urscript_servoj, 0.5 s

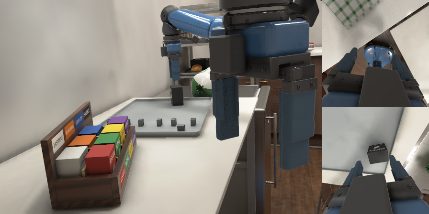R joints 72 23 84 0 -107 -52, 235 -682 119, 0 0 -100, -34 -94 0, 74. L joints -7 24 91 0 -115 7, 562 155 165, 0 0 -100, 0 -100 0, 94. Torso joints 841. Base. Camera 787 418 287, -39 -89 -23, -91 42 -8
servoj([1.2525, 0.4037, 1.4620, 0.0047, -1.8654, -0.9003]) # right
rq_move(55) # right
servoj([-0.1231, 0.4200, 1.5835, 0.0006, -2.0037, 0.1233]) # left
rq_move(0) # left
set_torso([0.841])
set_base([0.000, 0.000, 0.0000])

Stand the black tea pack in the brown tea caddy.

servoj([1.2681, 0.4132, 1.4210, 0.0021, -1.8330, -0.9253]) # right
servoj([-0.1241, 0.4197, 1.5845, -0.0004, -2.0044, 0.1239]) # left
